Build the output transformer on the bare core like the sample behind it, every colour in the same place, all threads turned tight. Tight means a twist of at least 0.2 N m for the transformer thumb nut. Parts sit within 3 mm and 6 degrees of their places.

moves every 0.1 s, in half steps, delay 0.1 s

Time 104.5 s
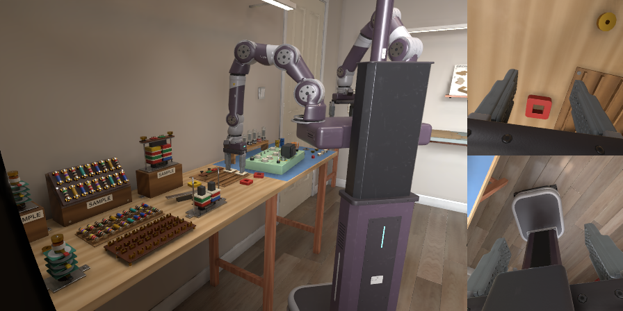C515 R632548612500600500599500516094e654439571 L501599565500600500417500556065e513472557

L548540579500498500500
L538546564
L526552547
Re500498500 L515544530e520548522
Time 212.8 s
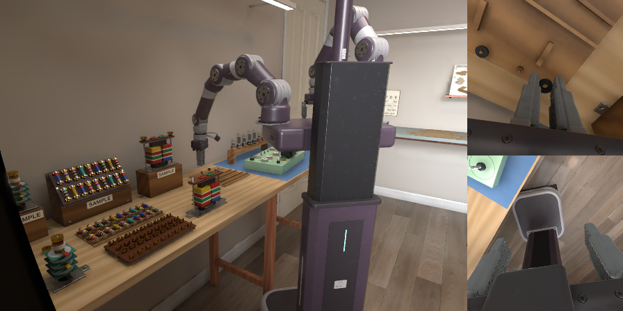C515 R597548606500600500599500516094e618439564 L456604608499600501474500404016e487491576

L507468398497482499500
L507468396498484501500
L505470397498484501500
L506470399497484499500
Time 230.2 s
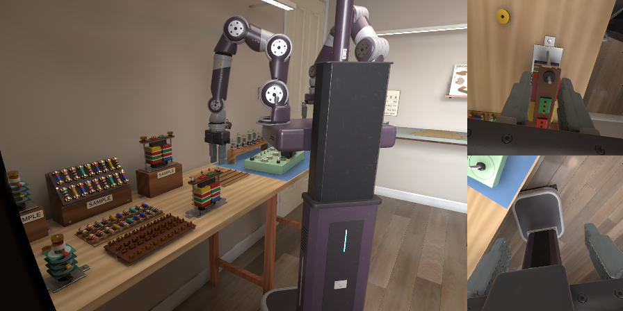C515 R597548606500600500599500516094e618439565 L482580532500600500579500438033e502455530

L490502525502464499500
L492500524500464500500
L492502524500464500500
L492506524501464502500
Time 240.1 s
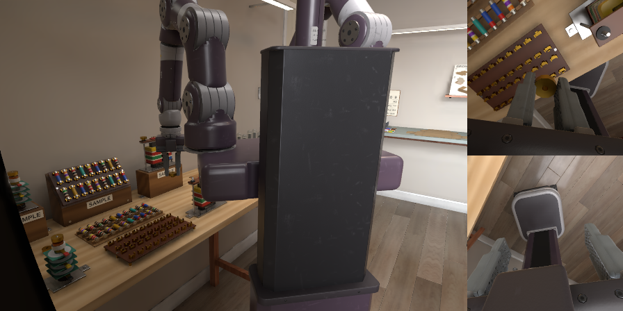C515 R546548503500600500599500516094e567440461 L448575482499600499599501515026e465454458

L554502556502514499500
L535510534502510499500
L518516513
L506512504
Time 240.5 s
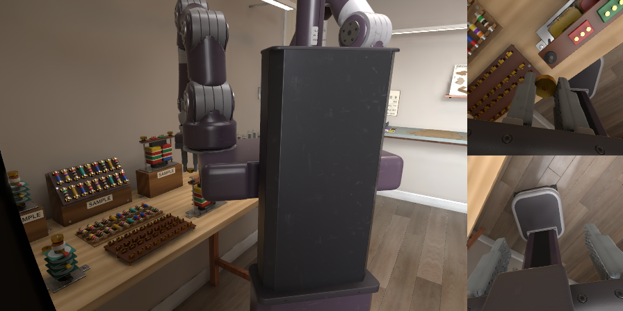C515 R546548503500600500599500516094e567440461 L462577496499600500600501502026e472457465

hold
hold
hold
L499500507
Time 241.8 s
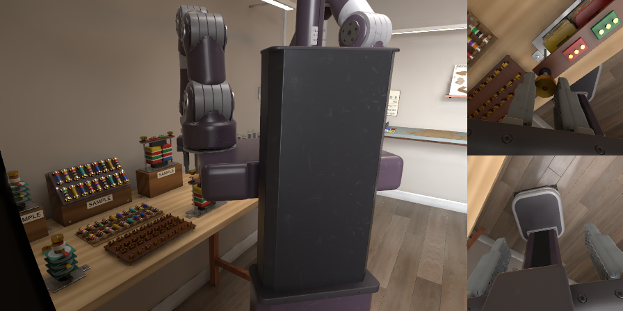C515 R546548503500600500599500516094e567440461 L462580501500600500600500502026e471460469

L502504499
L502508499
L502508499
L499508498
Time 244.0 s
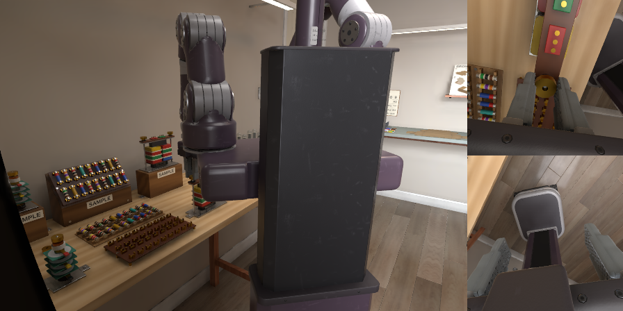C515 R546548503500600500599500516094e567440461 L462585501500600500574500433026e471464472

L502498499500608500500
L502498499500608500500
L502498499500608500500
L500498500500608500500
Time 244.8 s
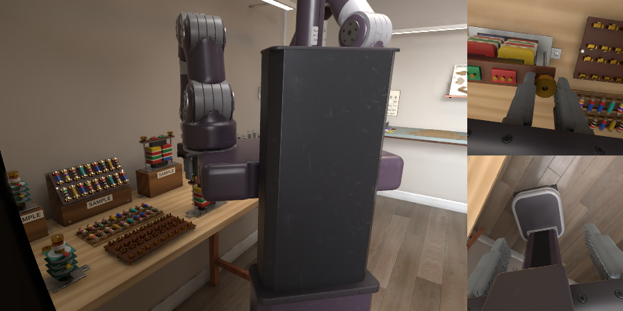C515 R546548503500600500599500516094e567440461 L462585501500600500428500431026e470464472

L500498500500608500500
L502498499500608500500
L502498499500608500500
L502498499500608500500
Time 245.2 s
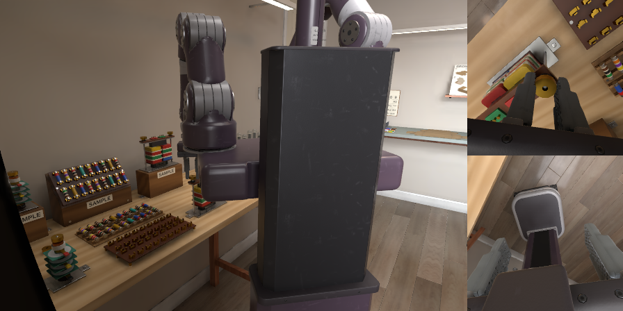C515 R546548503500600500599500516094e567440461 L462585500500600500400500506026e470464472

L502498499500608500500
L502498499500608500500
L502498499500608500500
L502498499500608500500
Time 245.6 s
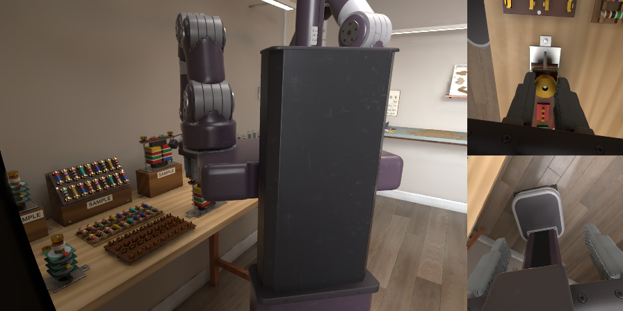C515 R545548503500600500599500516094e567440461 L462585501500600500436500577026e470464473

L502498499500608500500
L502498499500608500500
L502498499500608500500
L502498499500608500500
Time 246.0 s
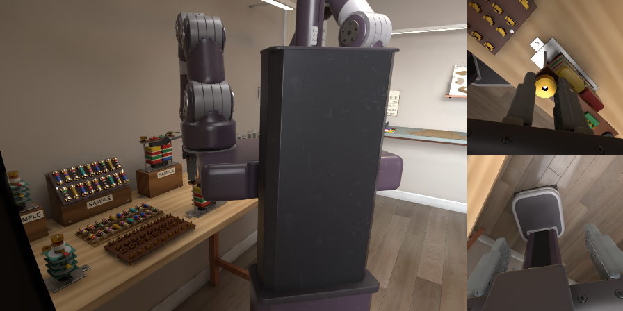C515 R545548503500600500599500516094e567440461 L462585501500600500513500599026e470463473

L502498499500608500500
L502498499500600500500
L502498499500562500500
L502498499500522500500
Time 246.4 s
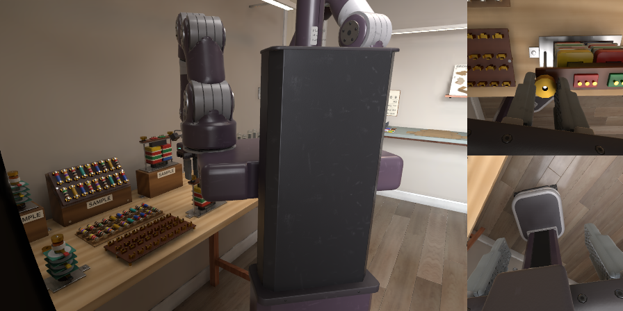C515 R546548503500600500599500516094e567440461 L462585501500600500580500560026e470463473

hold
hold
L502498499500500500510
L502498499500500500508
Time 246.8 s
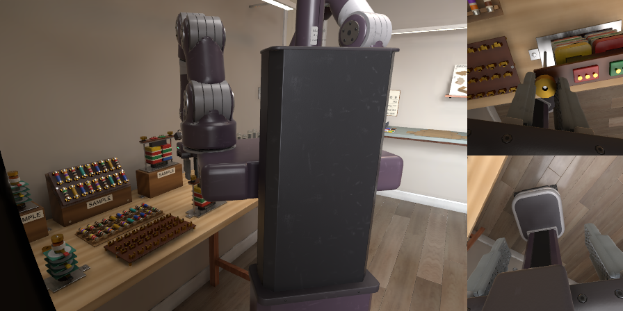C515 R546548503500600500599500516094e567440461 L462585501500600500586500552026e470463473

hold
hold
L501498497500492500500
L501498497500454500500
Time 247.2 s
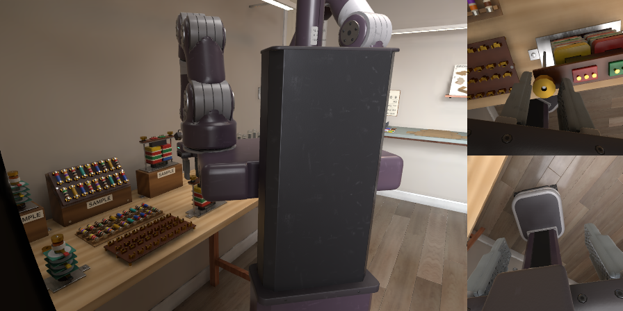C515 R546548503500600500599500516094e567440461 L462585501500600500585500552034e470463473

L501500497500412500500
L501500497500394500500
L501500497500392500500
L501498497500392500500
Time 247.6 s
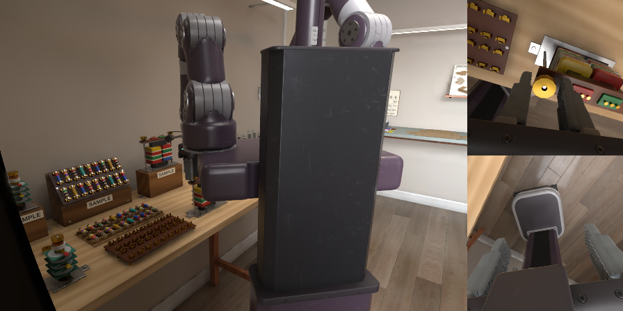C515 R546548503500600500599500516094e567440461 L462585501500600500537500593034e470464473

L502498499500392500500
L502498499500392500500
L501500497500392500500
L501500497500392500500
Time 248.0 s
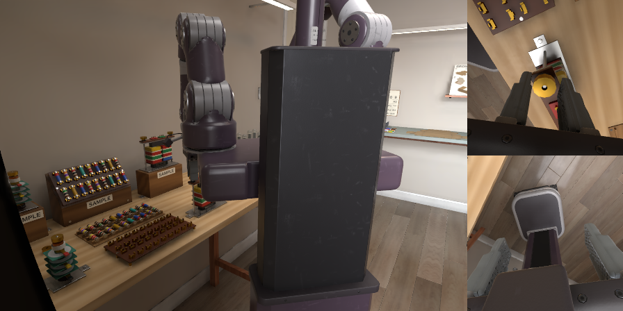C515 R546548503500600500599500516094e567440461 L462585501500600500457500590034e470464473

L501500497498392501500
L501498497498394501500
L500498500500394500500
Re500498500 L500498500500392500500e501504493
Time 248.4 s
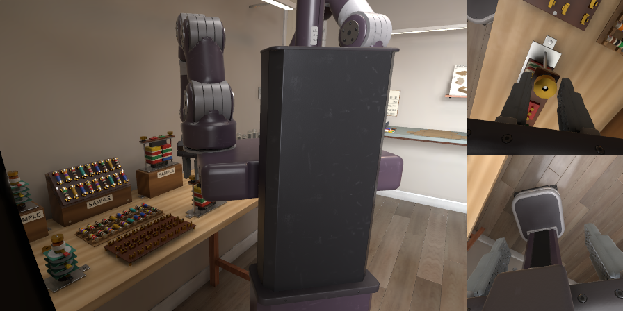C515 R546548503500600500599500516094e567440461 L462585501500600499405500530034e470464473

L501500497501392502500
L501500497501392502500
L501498497500392500500
L502498499500392500500
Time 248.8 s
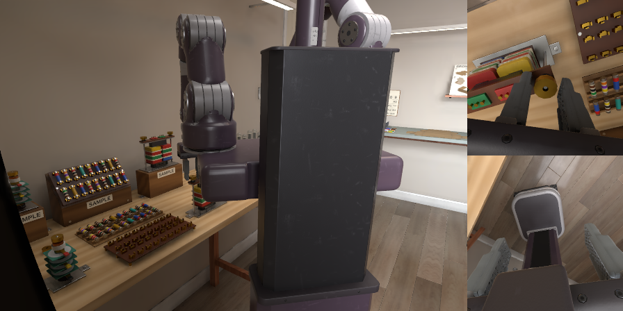C515 R546548503500600500599500516094e567440461 L462586501500600499413499451034e471464473

L502500499500392500500
L501500497502392499500
L501498497503392501500
L501498497501392502500
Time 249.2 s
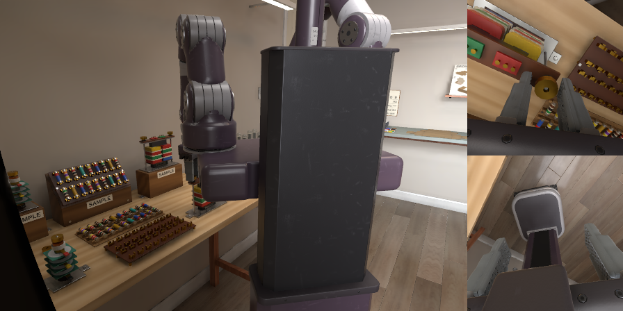C515 R546548503500600500599500516094e567440461 L462586501500600500477500403034e470465473

L501498497500392500500
L502500499500392500500
L502500499500392500500
L501498497500392500500
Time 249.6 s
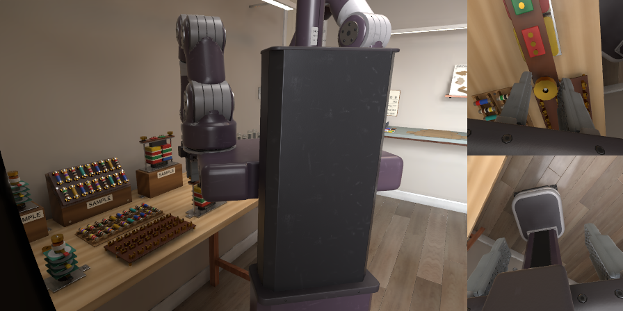C515 R546548503500600500599500516094e567440461 L462586501500600499556500417034e470465473

L499498498500392500500
L501498497501392502500
L502500499501400502500
L502500499500438500500
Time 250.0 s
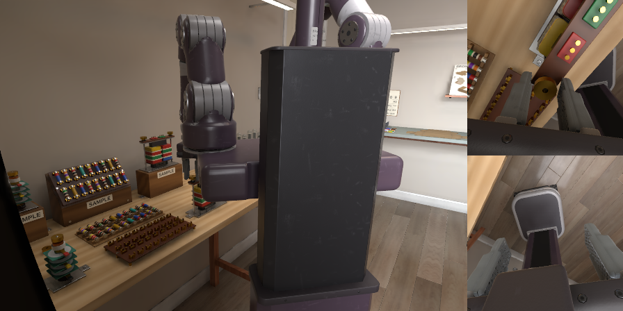C515 R546548503500600500599500516094e567439461 L462586501500600500599500484034e470465473

hold
hold
L501498497501500502481
hold
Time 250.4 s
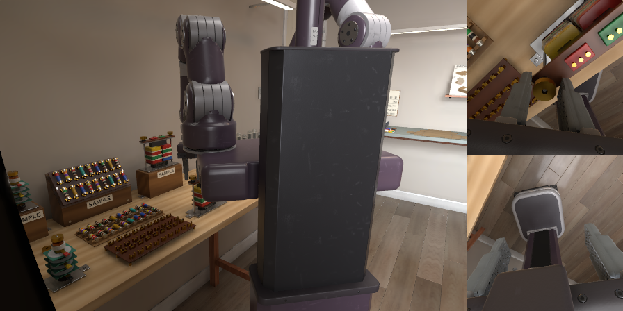C515 R546548503500600500599500516094e567440461 L462586501500600499600500502034e470465473

hold
hold
L501498497500508500500
L501498497500546500500
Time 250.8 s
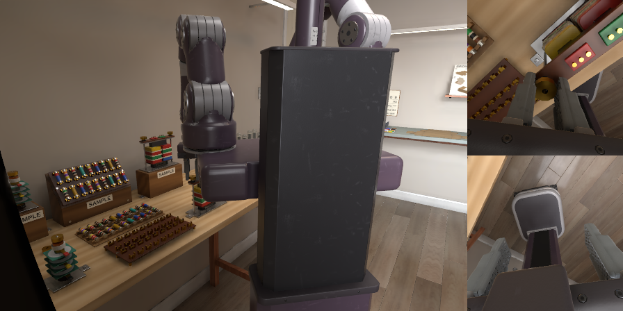C515 R546548503500600500599500516094e567439461 L462586501500600500600500502026e471465473

L501498497500586500500
L501498497500604500500
L501498497500608500500
L501498497499608498500
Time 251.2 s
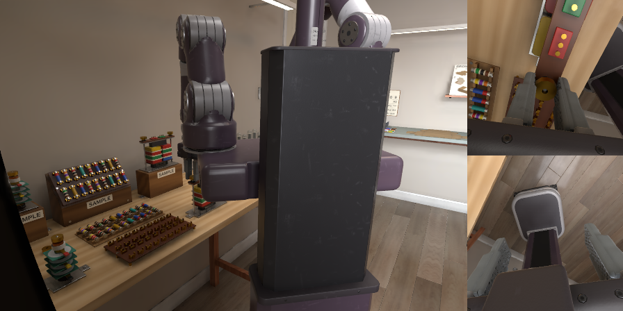C515 R546548503500600500599500516094e567439461 L462586501500600500581500442026e470465473

L499498498499608498500
L499498498500608500500
L500498500500608500500
L500498500500608500500
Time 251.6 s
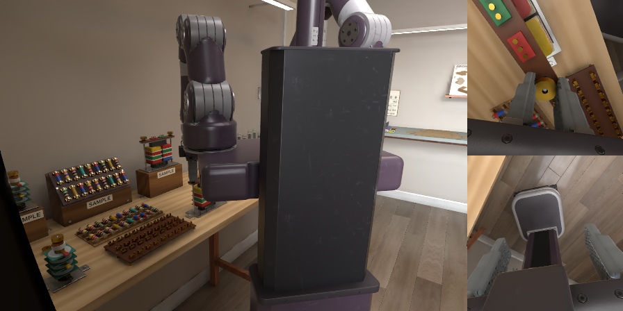C515 R546548503500600500599500516094e567439461 L462586501500600500512500401026e470465473

L500498500500608500500
L500498500500608500500
L500498500500608500500
L500498500500608500500
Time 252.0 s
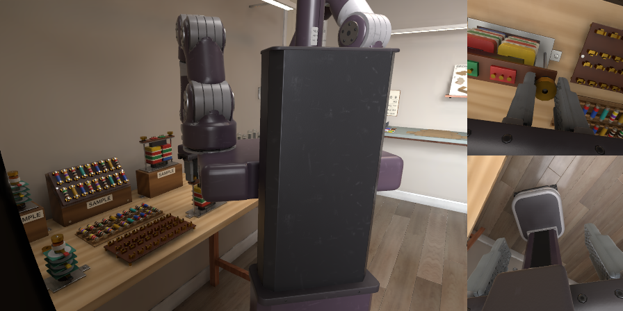C515 R546548503500600500599500516094e567440461 L462586500500600500436500423026e470465473

L500498500500608500500
L501498502500608500500
L501498502500608500500
L501498502500608500500
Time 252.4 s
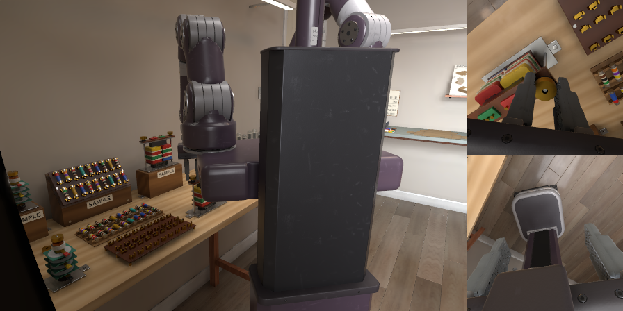C515 R545548502500600500599500516094e567440461 L462586500500600500400500495026e470465473

L501498502500608500500
L501498502500608500500
L501498502500608500500
L503498501500608500500
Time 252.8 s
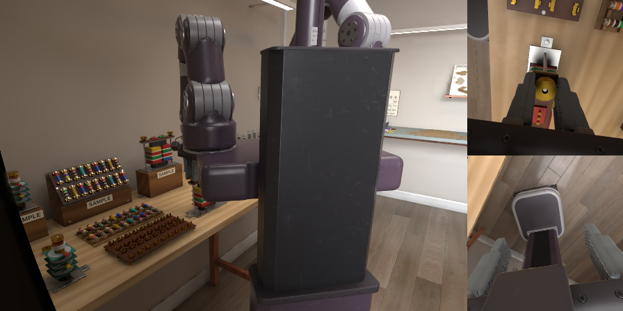C515 R545548502500600500599500516094e567440461 L462586500500600500428500570026e470465473

L503498501500608500500
L503498501500608500500
L503498501500608500500
L503498501500608500500
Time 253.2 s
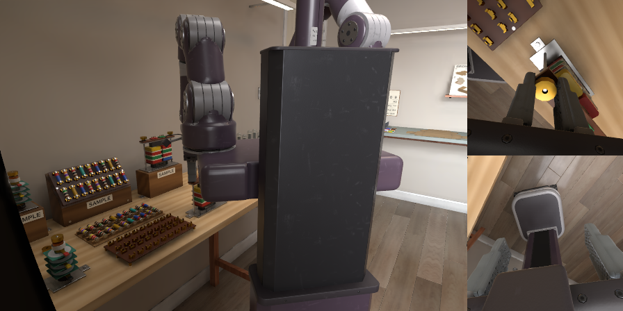C515 R545548503500600500599500516094e567440461 L462586501500600500502500600026e470465474

L503498501500608500500
L502498499500608500500
L502498499500600500500
L502498499500562500500
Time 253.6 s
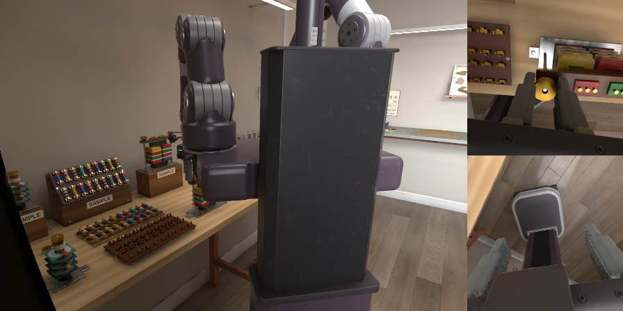C515 R546548503500600500599500516094e567440461 L462586501500600500574500567026e470465474

L502498499500522500500
hold
hold
L502498499500500500510
L502498499500500500508
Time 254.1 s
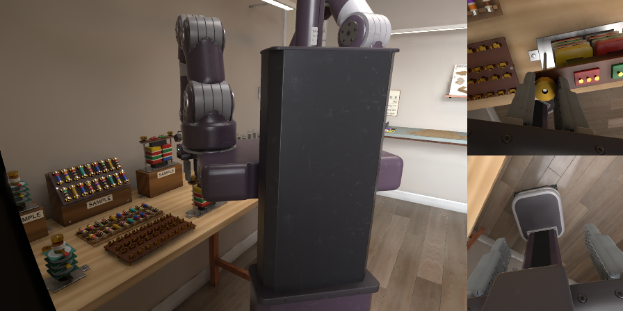C515 R546548503500600500599500516094e567440461 L462586501500600500585500552026e470464474

hold
hold
L501498497500492500500
L503496496500454500500
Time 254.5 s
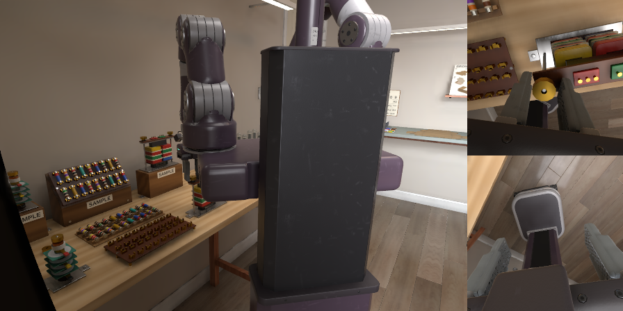C515 R546548503500600500599500516094e567440461 L462586501500600500585500552034e470465474

L503496496500414500500
L501498497500396500500
L501498497500392500500
L501498497500392500500
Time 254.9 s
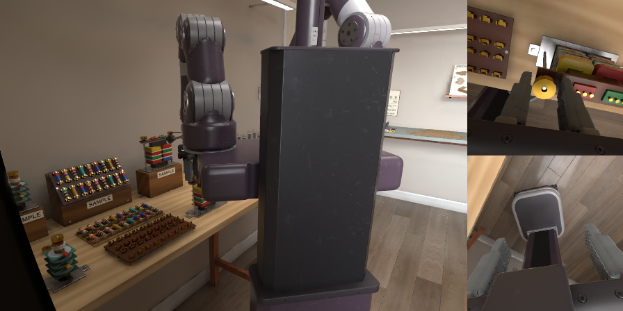C515 R546548503500600500599500516094e567439461 L462586501500600500546500589034e470464474

L501498497500392500500
L501498497500392500500
L502498499500392500500
L502500499500392500500
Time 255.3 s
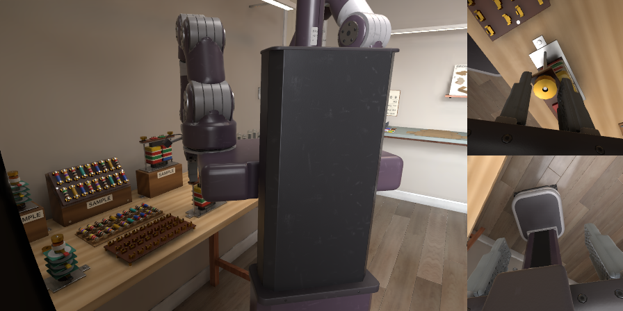C515 R546548503500600500599500516094e567439461 L462586501500600500466500594034e470464474

L502500499500392500500
L499498498500392500500
L501498497500392500500
L501498497500392500500
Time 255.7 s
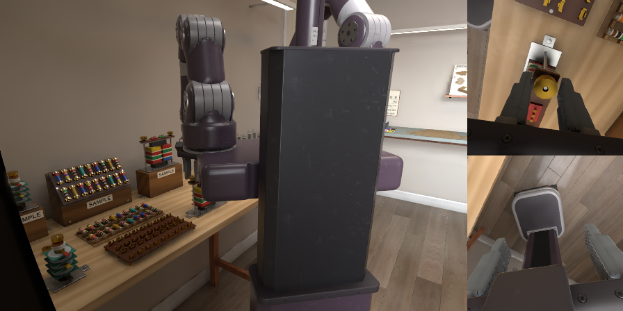C515 R546548503500600500599500516094e567440461 L462586501500600500408500539034e470464474

L502498499500392500500
L502498499500392500500
L501498497500392500500
L501498497500392500500
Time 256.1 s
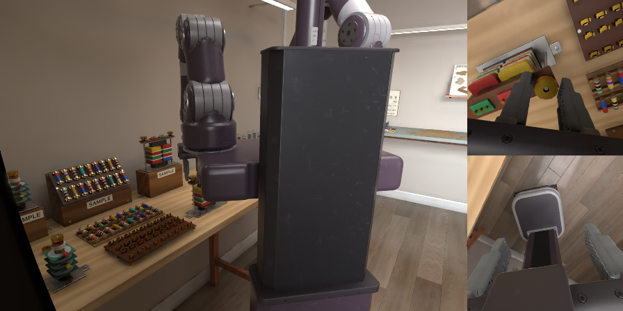C515 R546548503500600500599500516094e567440461 L462586501500600500409500459034e470464474

L501498497500392500500
L501498497500392500500
L501498497500392500500
L502498499500392500500
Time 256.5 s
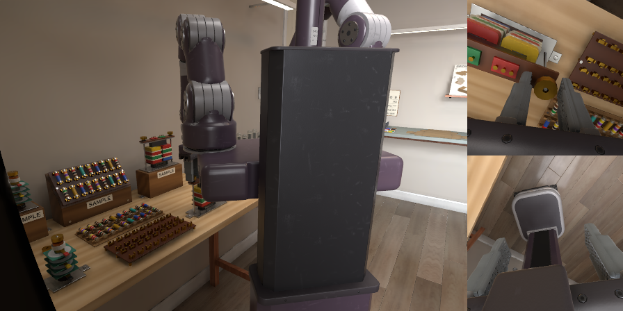C515 R546548503500600500599500516094e567439461 L462586501500600500468500405034e470464474

L502498499500392500500
L499500498500392500500
Re500498500 L501500497500392500500e501504493
L501498497501394502500
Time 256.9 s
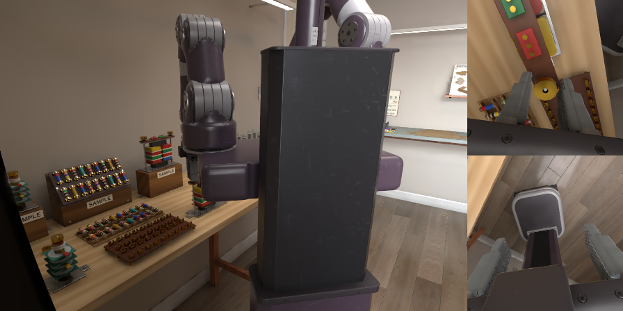C515 R546548503500600500599500516094e567440461 L462586501501600499548499412034e470464474

L502496499501394502500
L502498499500392500500
L500498500500398500500
L499498498500438500500
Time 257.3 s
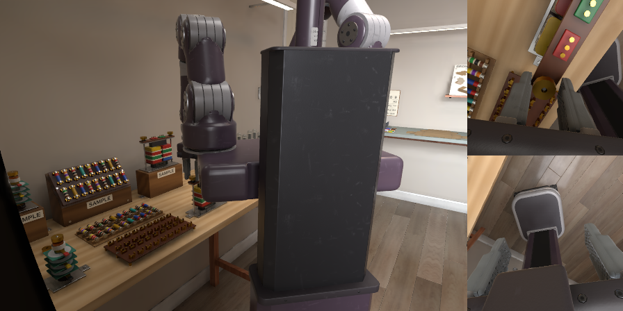C515 R546548503500600500599500516094e567439461 L463586501500600500597499475034e470465473

L501498497500480500500
hold
L502498499500500500481
hold
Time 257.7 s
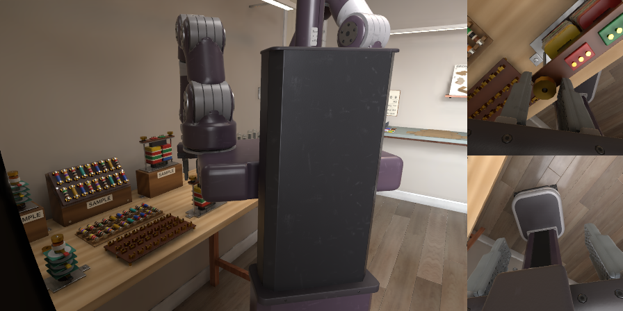C515 R546548503500600500599500516094e567439461 L462586501501600500600499503034e470464473

hold
hold
L501500497500508500500
L501500497500546500500
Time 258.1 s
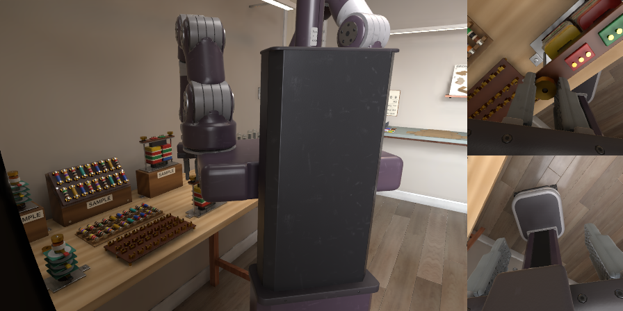C515 R545548503500600500599500516094e567439461 L462586501501600500600499503026e470464473

L501500497500586500500
L501500497500604500500
L501500497500608500500
L501500497500608500500
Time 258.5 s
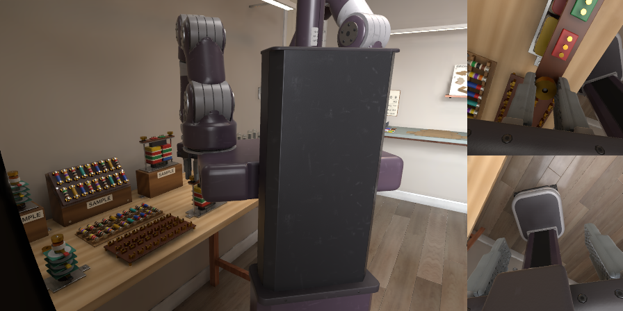C515 R546548503500600500599500516094e567439461 L462586501500600499587499451026e470465473

L501500497502608499500
L501500497502608499500
L499500498500608500500
L500500500500608500500
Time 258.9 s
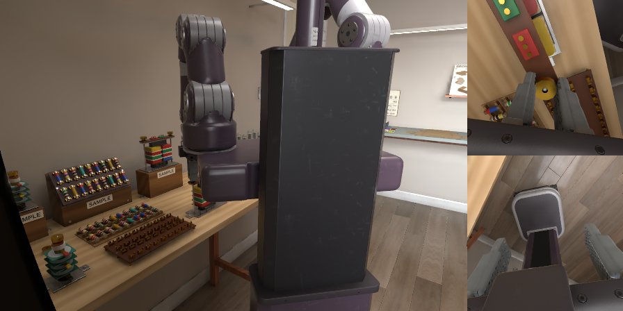C515 R546548503500600500599500516094e567439461 L463586501500600500523499403026e470464473

L500500500500608500500
L500500500502608499500
L500500500502608499500
L500500500500608500500
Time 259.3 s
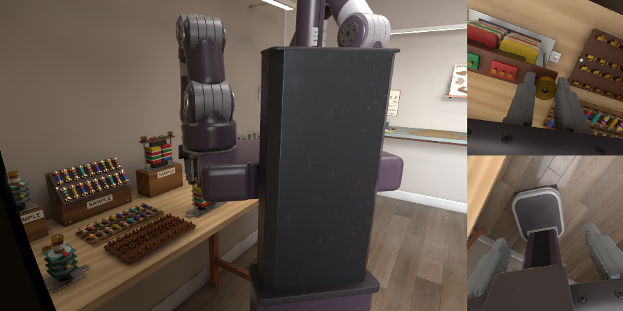C515 R546548502500600500599500516094e567439461 L462586500500600499444500417026e470464473

L500500500500608500500
L501500502502608499500
L501500502502608499500
L501500502500608500500
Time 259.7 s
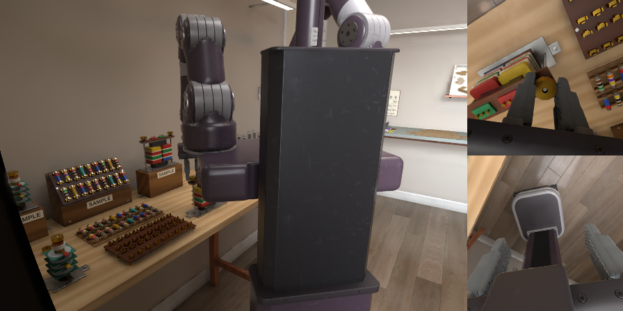C515 R546548502500600500599500516094e567439461 L462586500500600500401500484026e470464473

L503500501500608500500
L503500501499608498500
L503500501499608498500
L503500501500608500500
